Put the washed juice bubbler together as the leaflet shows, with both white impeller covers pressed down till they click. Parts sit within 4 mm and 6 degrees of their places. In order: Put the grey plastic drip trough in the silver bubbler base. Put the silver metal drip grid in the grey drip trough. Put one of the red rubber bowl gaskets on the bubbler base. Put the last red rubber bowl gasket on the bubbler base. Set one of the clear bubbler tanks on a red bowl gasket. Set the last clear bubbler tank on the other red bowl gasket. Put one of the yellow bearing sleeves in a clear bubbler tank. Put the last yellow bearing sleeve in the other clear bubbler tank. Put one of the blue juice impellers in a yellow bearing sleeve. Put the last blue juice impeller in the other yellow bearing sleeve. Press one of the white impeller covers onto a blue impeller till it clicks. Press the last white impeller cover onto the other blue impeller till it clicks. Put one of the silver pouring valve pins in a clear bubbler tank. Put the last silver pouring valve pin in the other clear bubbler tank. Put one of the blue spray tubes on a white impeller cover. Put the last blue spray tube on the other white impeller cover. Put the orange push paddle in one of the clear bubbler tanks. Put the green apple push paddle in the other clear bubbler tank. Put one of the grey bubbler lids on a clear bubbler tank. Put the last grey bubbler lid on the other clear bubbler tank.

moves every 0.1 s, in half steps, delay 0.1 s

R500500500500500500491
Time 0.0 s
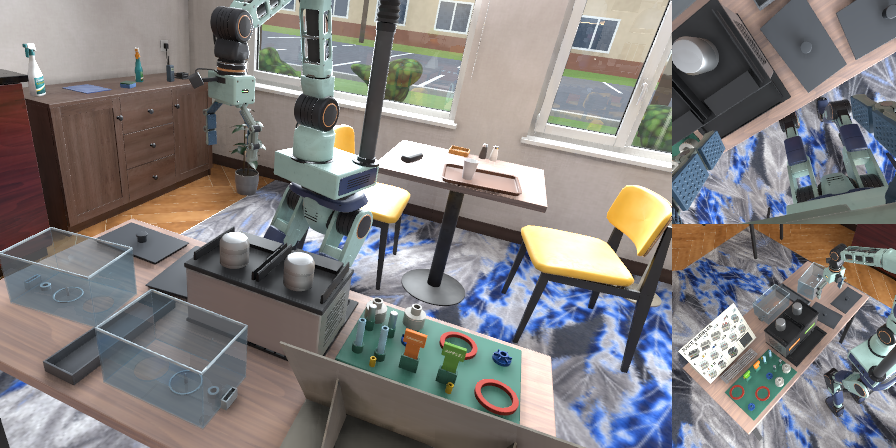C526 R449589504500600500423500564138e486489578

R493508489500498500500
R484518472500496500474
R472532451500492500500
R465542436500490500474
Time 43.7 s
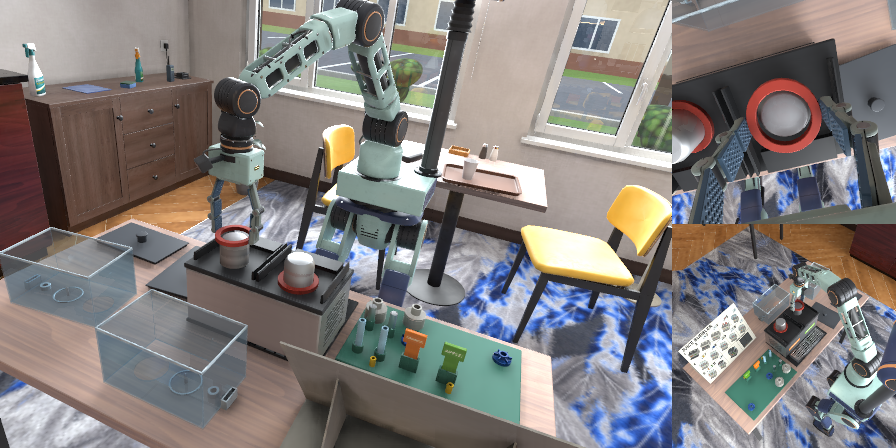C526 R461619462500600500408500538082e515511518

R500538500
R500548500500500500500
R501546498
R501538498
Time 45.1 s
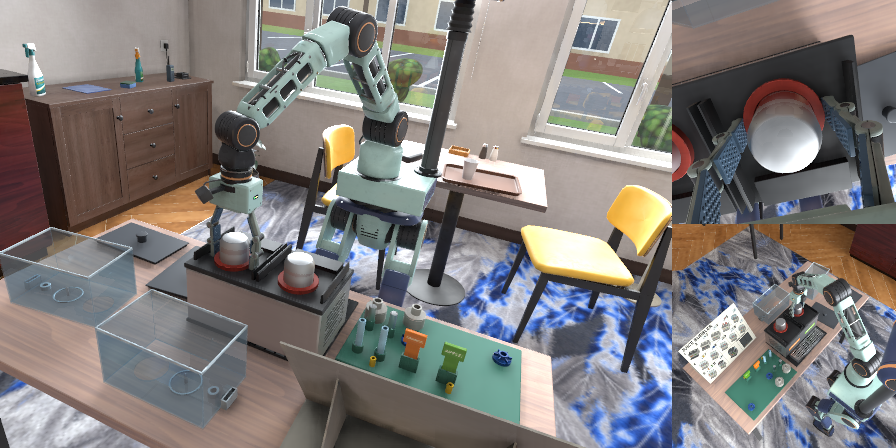C526 R460634462500600500408500538088e512516514

hold
hold
R500490500
R500474500
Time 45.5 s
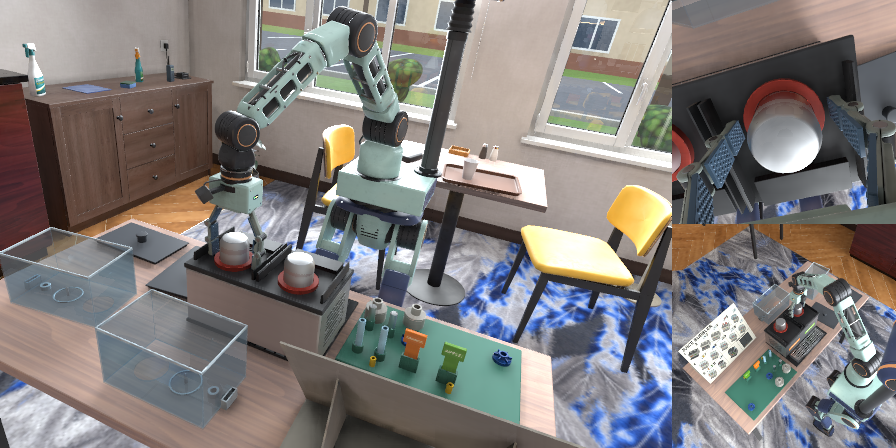C526 R460633462500600500408500538099e512515515

R500454500
R500438500
R500430500
R500432500
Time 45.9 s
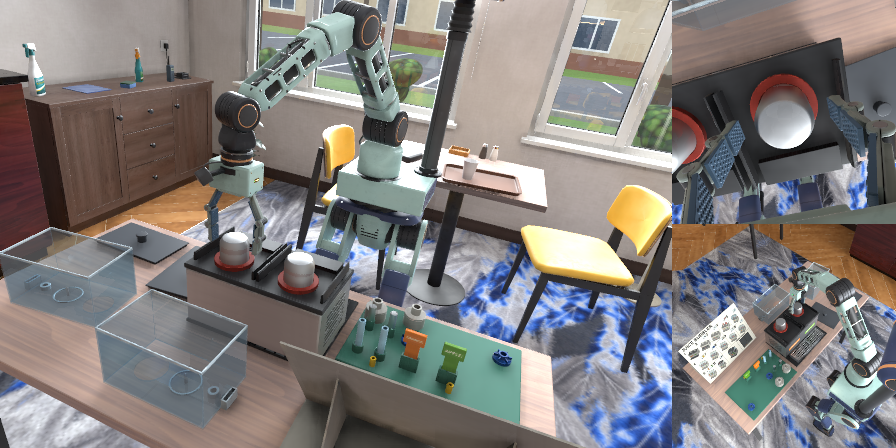C526 R460621462499600500408499538099e515511519

R500442500
R500458500
R500476500
hold
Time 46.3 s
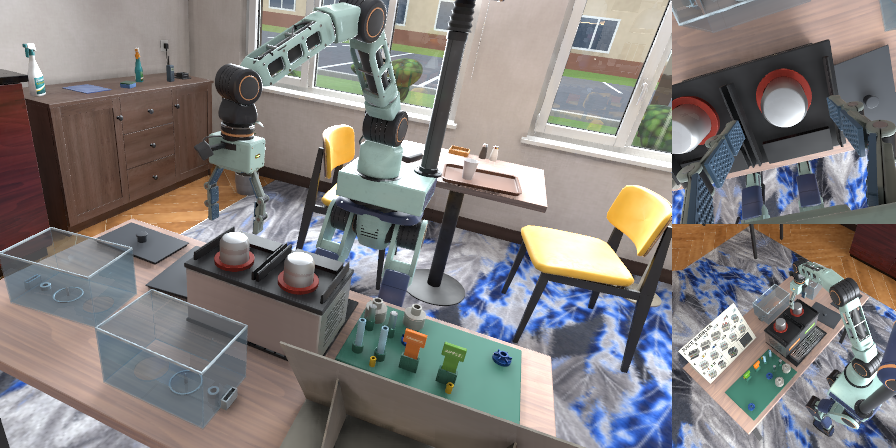C526 R461611462499600500408499538099e517508521

hold
hold
R500500500 B501498500
B506493500
B512486500
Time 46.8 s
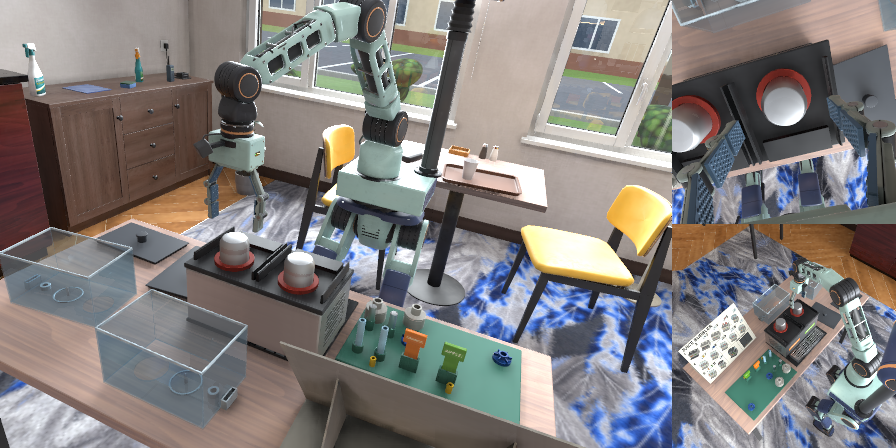C526 R460611462499600500408499538099e515508521

B517479500
B521473500
B524469500
B526468501
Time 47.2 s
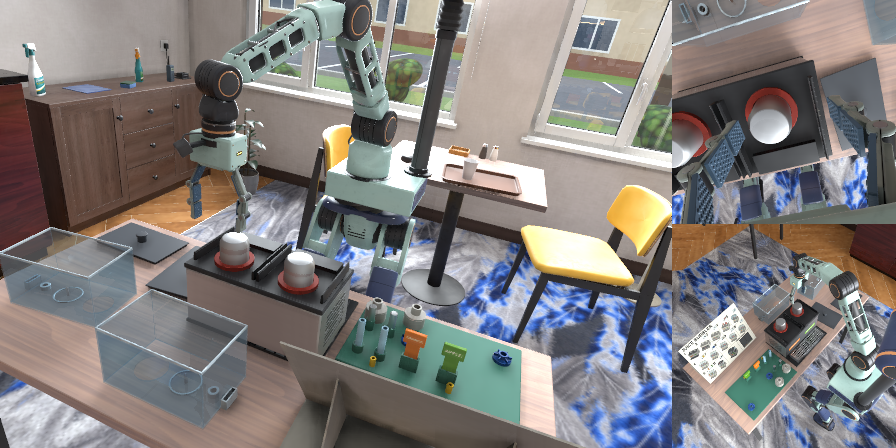C526 R448611458499600500408499538099e502508517

B527467501
B525469500
B521474500
B517479500
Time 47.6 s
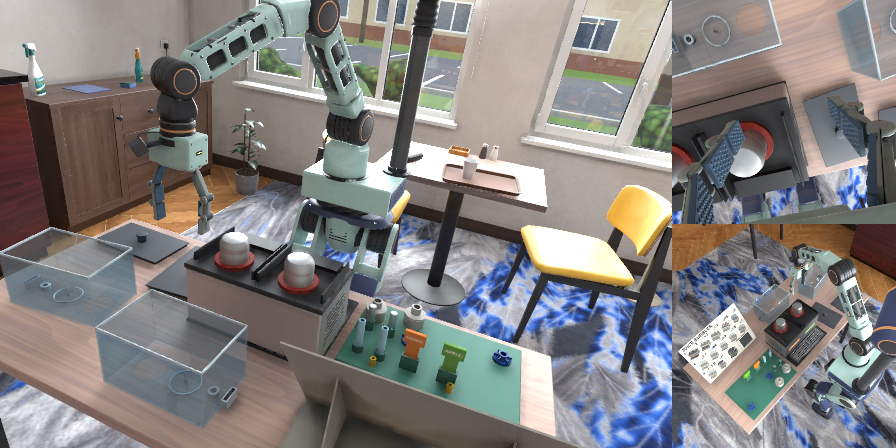C526 R431611453500600500408500538099e485508512

B512485500
B506492500
hold
hold
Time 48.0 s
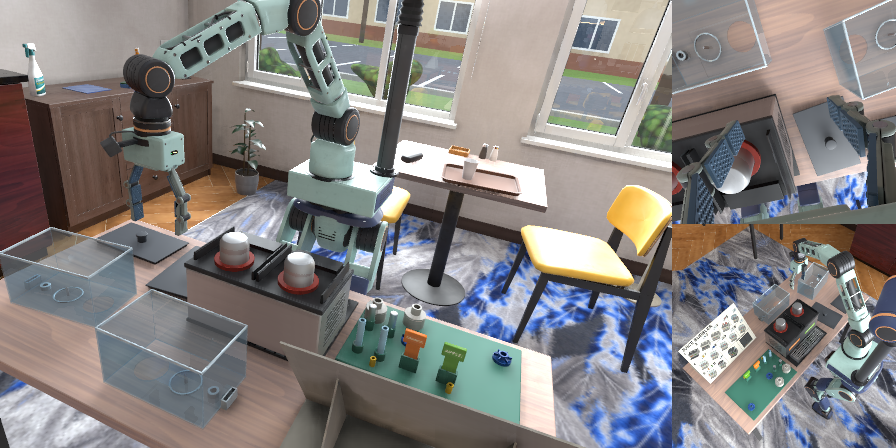C526 R424611451500600500408500538099e480508510

hold
hold
R497500501500498500496
R487504508500488500500
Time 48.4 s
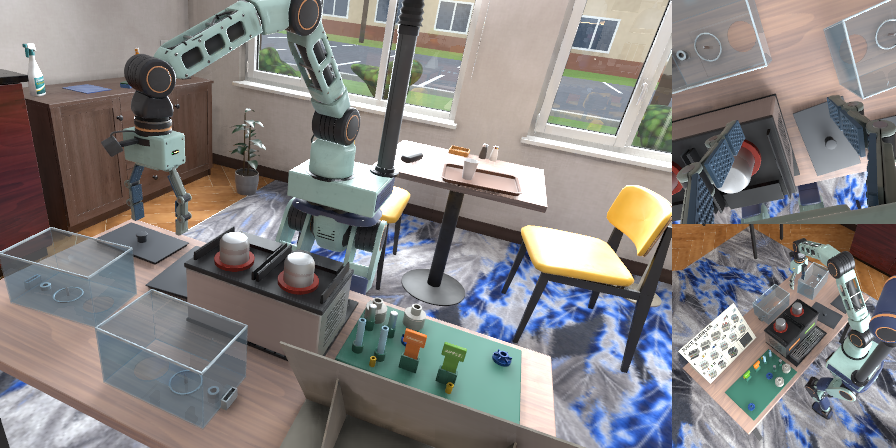C526 R424611451499600500407500538099e480508510

R473510516500476500489
R458516524500464500500
R448518529500456500491
R442520534500450500500
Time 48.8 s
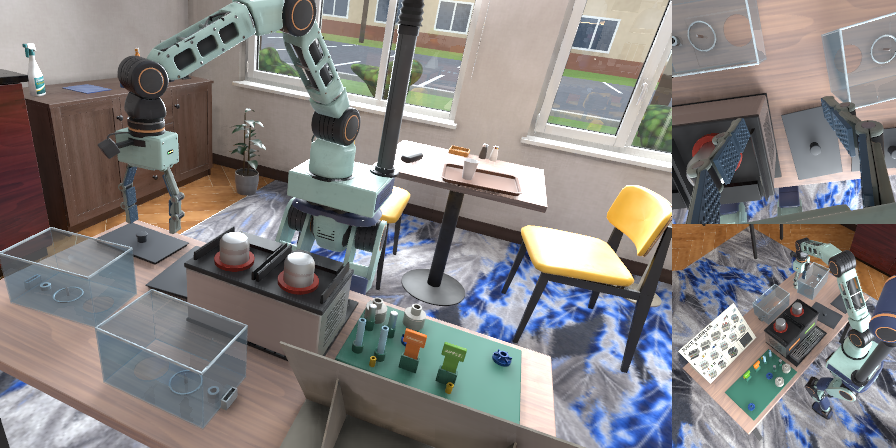C526 R417613455499600500402499518086e474510512

R439520537500446500491
R440520535500446500500
R440520535500448500490
R439520537500446500500
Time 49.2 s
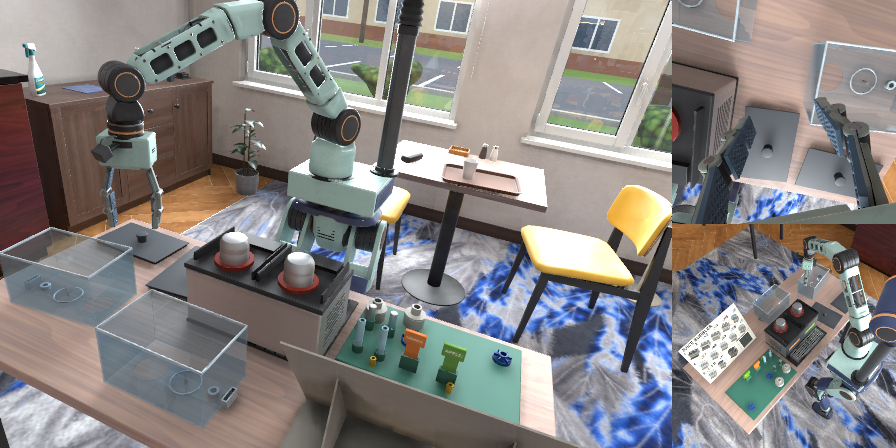C526 R404617462500600500403500478071e464514515

R439520537500446500490
R439520537500446500500
R437520536499446502491
R440522535499448502500
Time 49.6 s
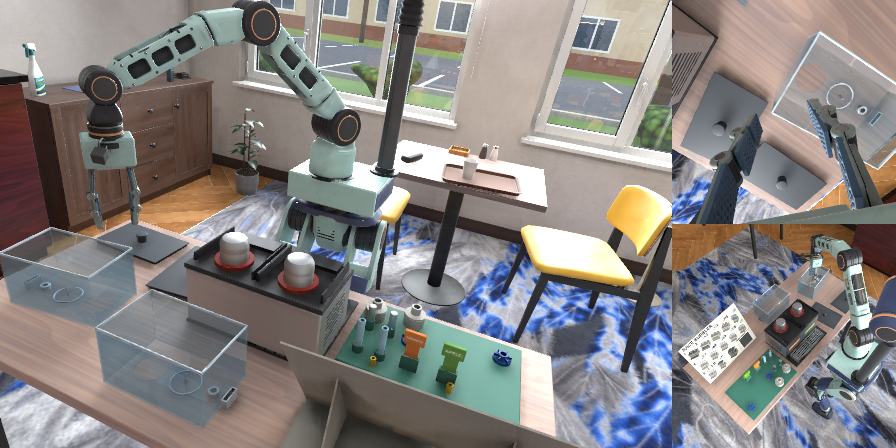C526 R391622470500600500420501440056e454519519

R442522535500448500491
R440520535500446500500
R440520535500446500492
R448518531500450500500
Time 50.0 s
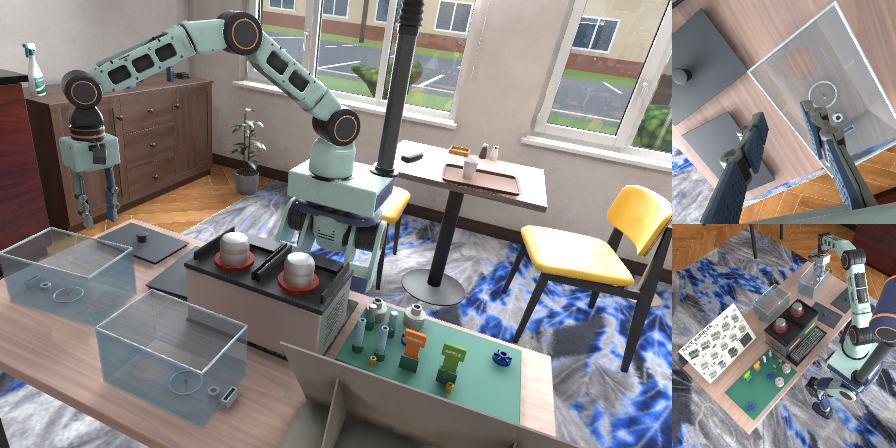C526 R378626478500600500450501413041e445527524

R458518526499456502500
R472520516499472502500
R485524508
R493518502
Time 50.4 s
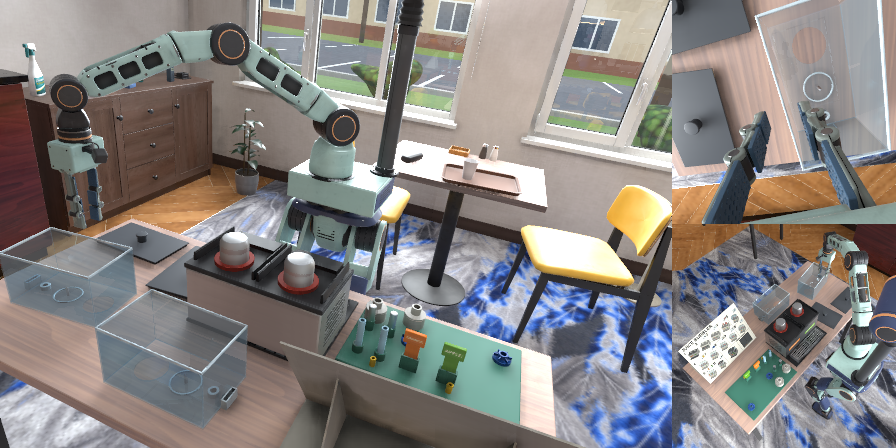C526 R369631483500600500475501403037e440533526

hold
R499500502
hold
R500502500
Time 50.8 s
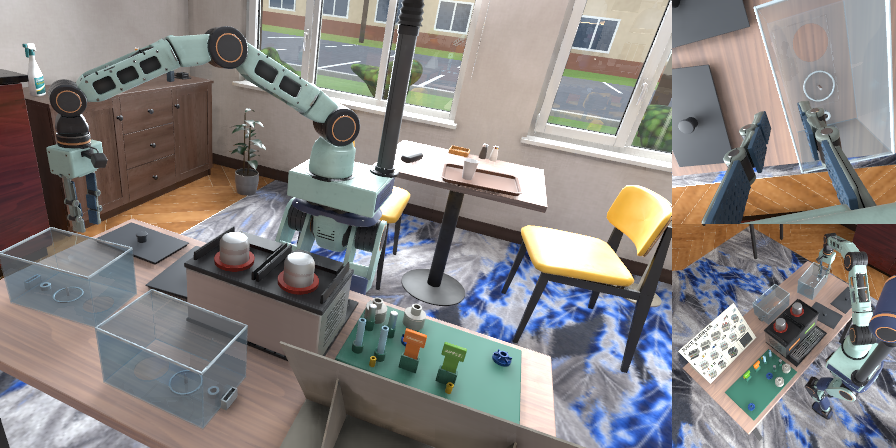C526 R369632483500600500474500403037e439533526

R500516500
R501532498
R500544500
R500544500
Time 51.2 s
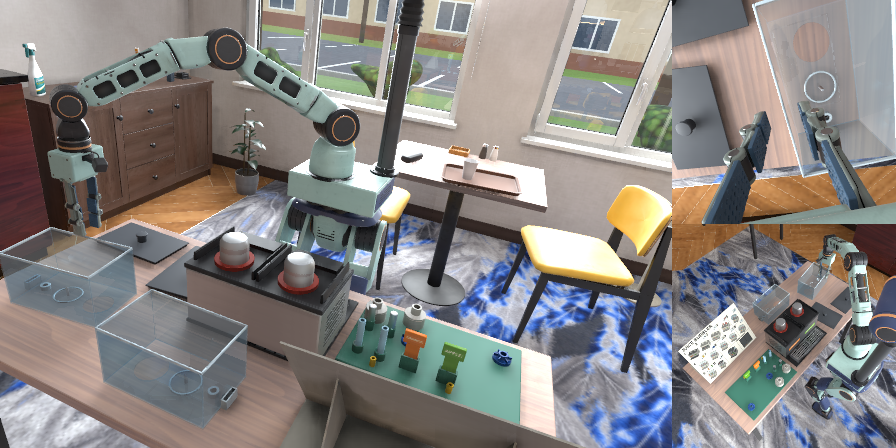C526 R369637483500600500474500403037e438536526

R500542500
R500538500
R500530500
R500522500
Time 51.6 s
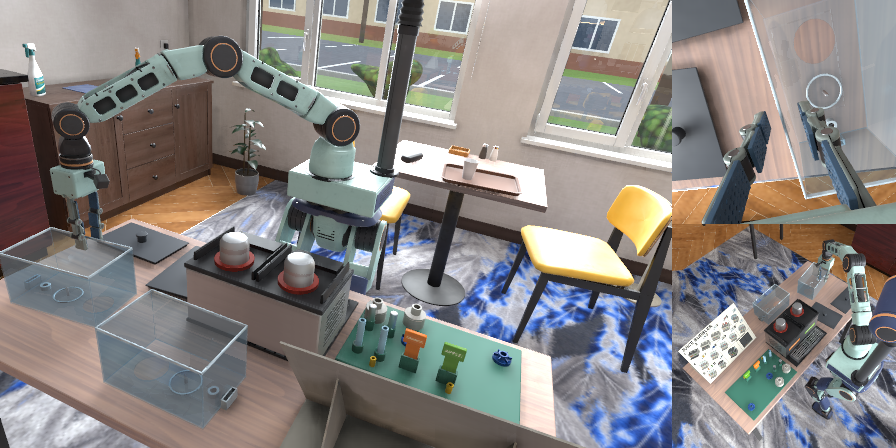C526 R369646483500600501474501403037e436539525

R500510500
R500504500
hold
R500500500500500500463
hold
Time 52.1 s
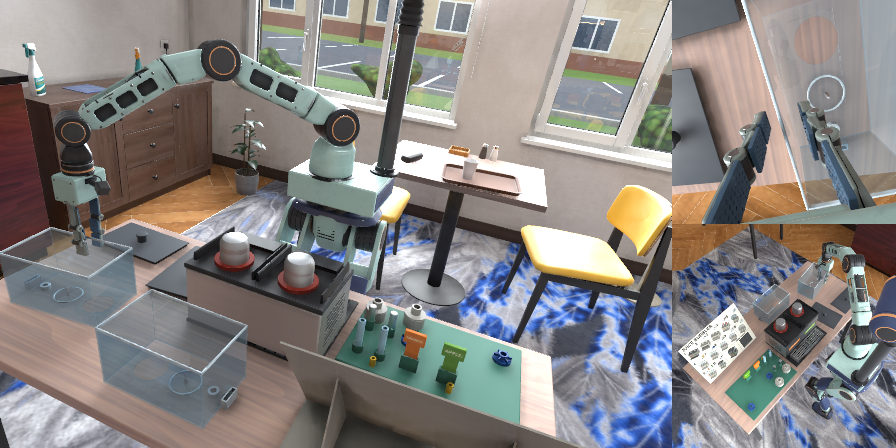C526 R369648483500600500474500403037e436540525

hold
hold
hold
hold
